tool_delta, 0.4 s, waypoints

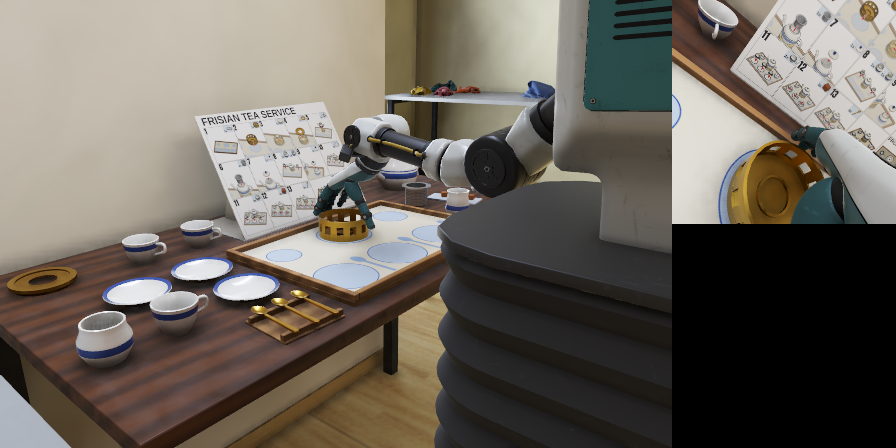R 11 352 1161, 0 100 0, -73 0 68, 96, tips 14 -25 117, 24 126 114, 4 126 121, -15 124 115, -31 104 103. Base. Camera 396, -1 30 96, 100 2 0

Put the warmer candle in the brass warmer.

R500500460t500500500i500500500m500500500r500501500l499505496 B500500500
